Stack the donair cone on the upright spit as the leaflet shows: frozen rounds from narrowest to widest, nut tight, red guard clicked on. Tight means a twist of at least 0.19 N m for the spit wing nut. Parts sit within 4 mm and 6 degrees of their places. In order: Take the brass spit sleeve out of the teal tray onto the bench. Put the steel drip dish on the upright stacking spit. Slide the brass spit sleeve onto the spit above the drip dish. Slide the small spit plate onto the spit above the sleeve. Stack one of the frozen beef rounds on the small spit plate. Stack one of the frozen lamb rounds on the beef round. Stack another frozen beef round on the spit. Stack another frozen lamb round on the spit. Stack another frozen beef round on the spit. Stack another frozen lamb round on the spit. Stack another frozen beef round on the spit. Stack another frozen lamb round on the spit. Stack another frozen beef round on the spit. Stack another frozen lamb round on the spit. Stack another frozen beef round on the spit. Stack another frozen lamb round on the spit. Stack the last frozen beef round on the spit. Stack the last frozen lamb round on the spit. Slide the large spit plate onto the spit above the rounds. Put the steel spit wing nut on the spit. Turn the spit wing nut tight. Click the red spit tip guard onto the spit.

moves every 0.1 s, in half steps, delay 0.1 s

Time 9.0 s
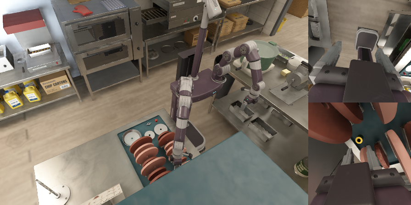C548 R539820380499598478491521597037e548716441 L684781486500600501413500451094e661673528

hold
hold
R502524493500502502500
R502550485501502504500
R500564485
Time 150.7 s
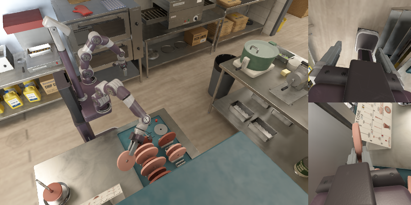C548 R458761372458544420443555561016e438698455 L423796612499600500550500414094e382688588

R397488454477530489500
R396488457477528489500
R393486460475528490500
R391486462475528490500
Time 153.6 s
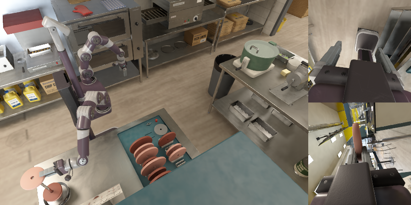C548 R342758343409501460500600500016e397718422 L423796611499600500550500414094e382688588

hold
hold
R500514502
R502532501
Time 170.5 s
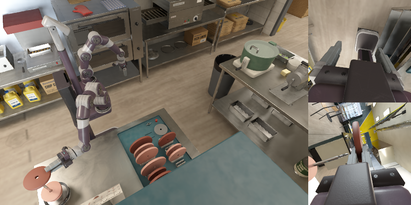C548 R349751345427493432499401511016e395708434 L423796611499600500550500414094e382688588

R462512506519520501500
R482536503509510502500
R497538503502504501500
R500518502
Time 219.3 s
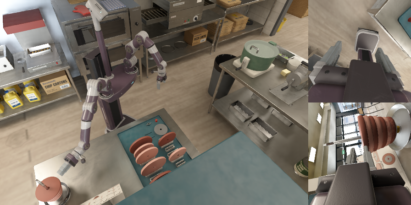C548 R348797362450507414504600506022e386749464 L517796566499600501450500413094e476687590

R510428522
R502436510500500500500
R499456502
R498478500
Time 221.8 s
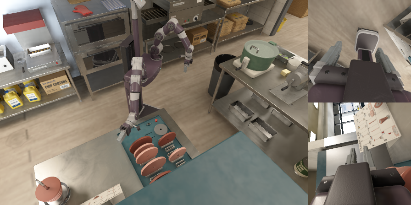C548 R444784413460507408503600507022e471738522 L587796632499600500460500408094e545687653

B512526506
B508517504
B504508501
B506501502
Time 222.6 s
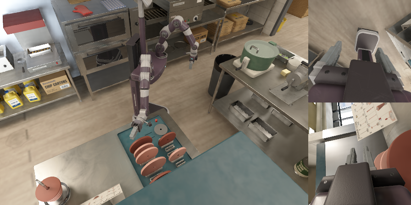C548 R466784415464508407504600507022e492738521 L601795639500600500464500407094e561688655

B557488520
B558488521
B556489521
B551489519
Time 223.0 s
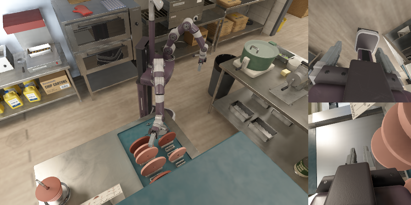C548 R498784401469508405503600507022e514738510 L621796632499600500469500405094e576687647

B542491515
B531493511
B518496506
hold
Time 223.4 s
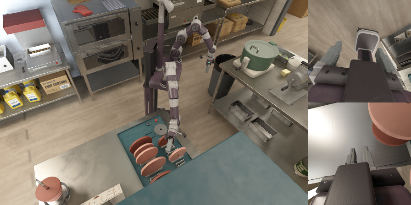C548 R525784391473508404502600507022e535737501 L637796627499600500473500404094e591687641

hold
hold
hold
hold
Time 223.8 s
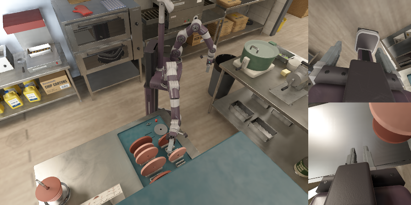C548 R526784391474507404503600507022e537737500 L637796628499600500474500404094e592687640

hold
hold
hold
hold
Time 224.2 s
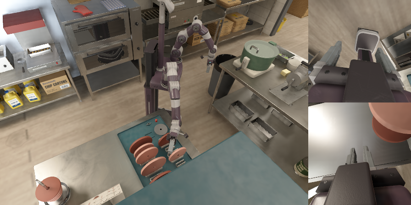C548 R527784390474507404502600507022e537738500 L638796627499600500473500404094e592687640

hold
R515488509501506512508
R530480519504512524500
R539478525507514529500
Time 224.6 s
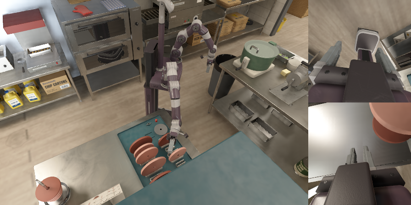C548 R529783392470507405496600508030e540736501 L637796627499600500473500404094e592687640

R540480527510516530500
R540486527514516529500
R538492525518516528500
R538496525522516527500
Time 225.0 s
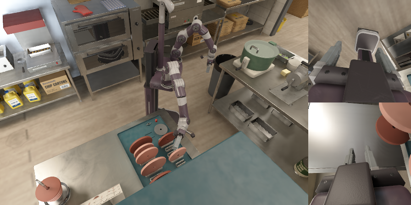C548 R536780396460507409479596517030e547733501 L638796627499600500473500404094e592687640

R536502526523516525500
R534506526526514522500
R532510527528514522500
R529514526530512519500
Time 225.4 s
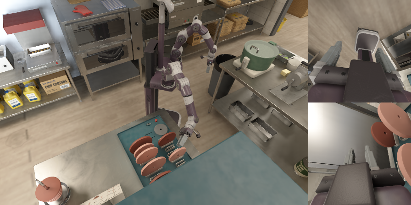C548 R545781402447515416463584539030e557731501 L638796627499600500473500404094e592687640

R529518526533510516500
R529520524533508514500
R527522524535508514500
R525524525534506512500
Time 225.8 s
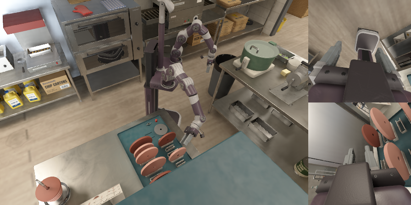C548 R552786407439527426456566560030e563731500 L637796627499600500473500404094e592687640

R525526525535504509500
R524528523535504509500
R524530523535504508500
R523534525536502505500
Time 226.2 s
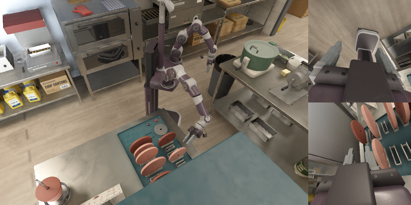C548 R557792411435539435454547575030e567733499 L637796627499600500473500404094e592687640

R523534525538500505500
R522534523538498503500
R521536524537498501500
R518538522535498501500
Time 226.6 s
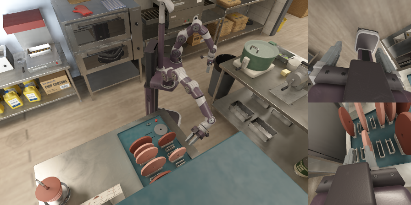C548 R563800416433553449452522585030e571736497 L637796627499600500473500404094e592687640

R513540519533496500500
R493542504523498500500
R473538490510500499500
R475522492
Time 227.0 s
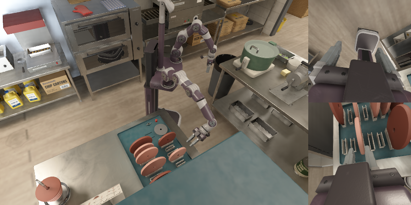C548 R565810418433564462451500587030e571745493 L638796627499600500473500404094e592687640

R491504498
hold
hold
hold
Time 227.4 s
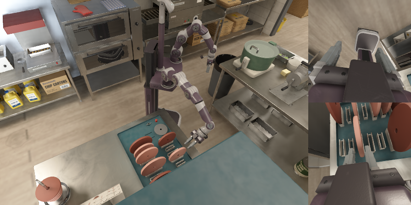C548 R563812417433564462451500587030e571746493 L637796627499600500473500404094e592687640

hold
hold
R498498500
hold
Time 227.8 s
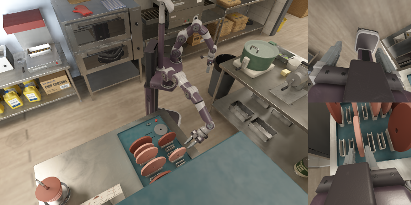C548 R563812417433564462450500587030e571746493 L637796627499600500473500404094e592687640

hold
hold
R483512498
R469526491502498500500
R464532487
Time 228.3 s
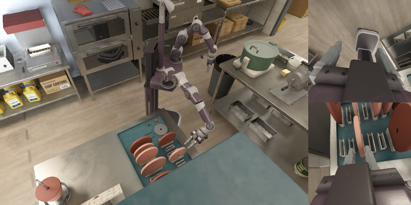C548 R560815416433564462450500587030e569748492 L638796627499600500473500404094e592687640

R469528485
R482516492
R494502500498500500500
R499496502
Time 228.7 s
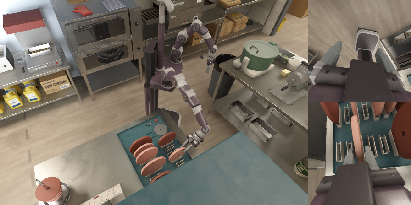C548 R555820413434564462450500587030e567751490 L637796627499600500473500404094e592687640

hold
hold
R499498502500500500470
hold
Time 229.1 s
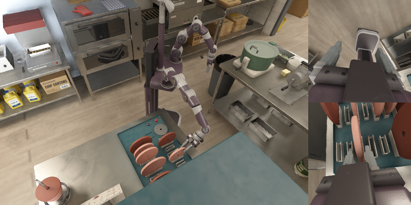C548 R555820413433564462450500587029e567751490 L637796627499600500473500404094e592687640

hold
hold
R499492502
R499464502
R499432502
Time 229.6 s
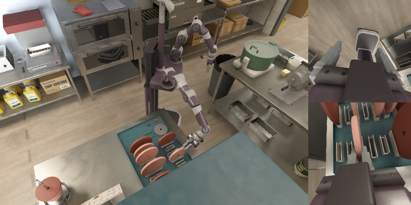C548 R555819413434565462450499587016e567749490 L637796627499600500473500404094e592687640

R499408502
R499398502
R499396502
R499396502
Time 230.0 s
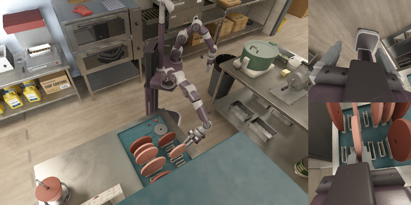C548 R555800414434565462450500586016e565735493 L637796627499600500473500404094e592687640

R498396500
R498396500
R499396502
R499402502
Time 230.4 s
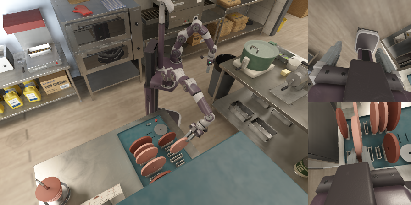C548 R555779413434565462450500586016e564724496 L637796627499600500473500404094e592687640

R499420502
R499440502
R499464502
hold
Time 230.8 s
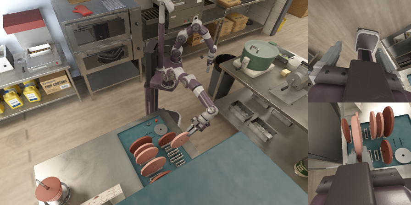C548 R555764413434565462450500586016e563720497 L637796627499600500473500404094e592687640

R499494502
hold
hold
B494500506
B483499517
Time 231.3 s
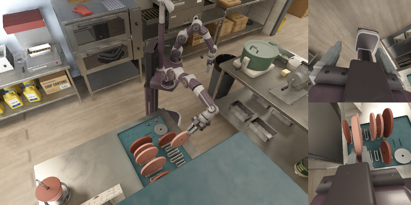C548 R556763413434565462450500586016e563720497 L637796627499600500474500404094e591687641

B471497528
B460496538
R489494505498500500500 B451496547
B444495554
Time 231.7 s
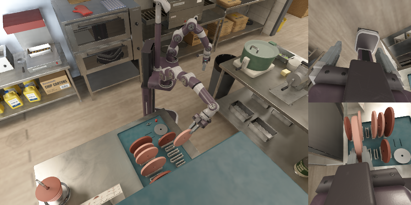C548 R560763418437564457443500582016e560719502 L624796638499600500481500402094e577687647

B440494559
B437493561
B436493561
B438493560
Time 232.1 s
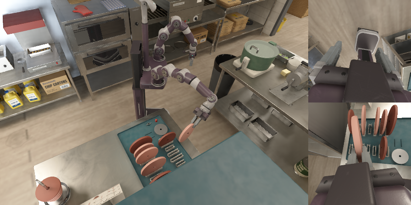C548 R566763430446564446430500571016e553720512 L592796657499600500499500400094e545687659

B443494556
B450495549
B459496540
B469497530
